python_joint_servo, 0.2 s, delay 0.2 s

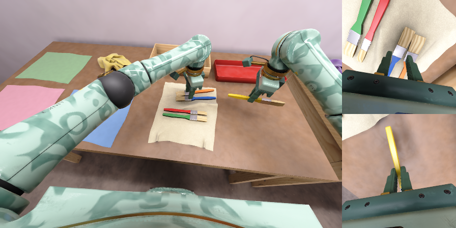R joints 62 46 -42 100 122 -143 -155, 514 -306 92, 1 -1 -100, 94 -34 1, 10. L joints 82 -11 -70 47 100 -116 19, 567 -58 47, -1 1 -100, 96 29 -1, 34. Torso joints 260. Base. Camera 168 4 481, 54 3 -84, 6 -100 0
right.servo_j([1.088, 0.803, -0.737, 1.746, 2.125, -2.503, -2.712])
right.gripper.move(0.010)
left.servo_j([1.438, -0.185, -1.226, 0.822, 1.740, -2.021, 0.330])
left.gripper.move(0.034)
torso.move(0.260)
base.move(0.000, 0.000, 0.000)

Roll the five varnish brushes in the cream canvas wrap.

right.servo_j([1.090, 0.802, -0.738, 1.744, 2.125, -2.504, -2.711])
right.gripper.move(0.007)
left.servo_j([1.416, -0.106, -1.233, 0.962, 1.776, -2.062, 0.404])
base.move(0.007, -0.013, 0.000)
